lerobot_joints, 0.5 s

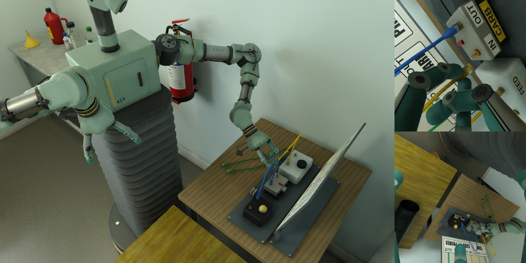R joints 124 51 -92 117 -83 113 111, 339 -185 1277, -15 22 -96, -20 95 25, 142, tips 0 -82 147, 71 41 147, -71 41 147. L joints 60 66 -102 114 6 -58 116, 539 358 920, 83 2 -55, -55 0 -83, 17, tips 0 -29 102, 11 0 146, -10 1 145. Torso joints 468. Base. Camera 1003 -361 1890, -58 43 -69, 63 78 -4
{"right_j1.pos": 124.4, "right_j2.pos": 50.9, "right_j3.pos": -92.0, "right_j4.pos": 117.4, "right_j5.pos": -83.4, "right_j6.pos": 112.7, "right_j7.pos": 111.3, "right_grip.pos": 100, "right_thumb_x.pos": 0.0, "right_thumb_y.pos": -81.8, "right_thumb_z.pos": 146.7, "right_index_x.pos": 70.7, "right_index_y.pos": 40.8, "right_index_z.pos": 146.7, "right_middle_x.pos": -70.7, "right_middle_y.pos": 40.8, "right_middle_z.pos": 146.7, "left_j1.pos": 60.3, "left_j2.pos": 65.9, "left_j3.pos": -101.8, "left_j4.pos": 113.9, "left_j5.pos": 6.3, "left_j6.pos": -57.8, "left_j7.pos": 116.3, "left_grip.pos": 12, "left_thumb_x.pos": 0.0, "left_thumb_y.pos": -28.6, "left_thumb_z.pos": 102.2, "left_index_x.pos": 10.6, "left_index_y.pos": 0.2, "left_index_z.pos": 145.8, "left_middle_x.pos": -10.0, "left_middle_y.pos": 1.0, "left_middle_z.pos": 145.1, "t1.pos": 468.2, "forward.pos": 0.0, "left.pos": 0.0, "turn_left.pos": 0.0}

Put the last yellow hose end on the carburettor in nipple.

{"right_j1.pos": 124.4, "right_j2.pos": 50.9, "right_j3.pos": -92.0, "right_j4.pos": 117.5, "right_j5.pos": -83.4, "right_j6.pos": 112.7, "right_j7.pos": 111.4, "right_grip.pos": 100, "right_thumb_x.pos": 0.0, "right_thumb_y.pos": -81.8, "right_thumb_z.pos": 146.7, "right_index_x.pos": 70.7, "right_index_y.pos": 40.8, "right_index_z.pos": 146.8, "right_middle_x.pos": -70.7, "right_middle_y.pos": 40.8, "right_middle_z.pos": 146.8, "left_j1.pos": 58.5, "left_j2.pos": 63.2, "left_j3.pos": -100.8, "left_j4.pos": 108.7, "left_j5.pos": 1.5, "left_j6.pos": -56.0, "left_j7.pos": 119.4, "left_grip.pos": 13, "left_thumb_x.pos": 0.0, "left_thumb_y.pos": -28.7, "left_thumb_z.pos": 102.1, "left_index_x.pos": -10.7, "left_index_y.pos": 3.9, "left_index_z.pos": 133.5, "left_middle_x.pos": 11.5, "left_middle_y.pos": 4.1, "left_middle_z.pos": 133.3, "t1.pos": 468.5, "forward.pos": 0.0, "left.pos": 0.1, "turn_left.pos": 0.0}
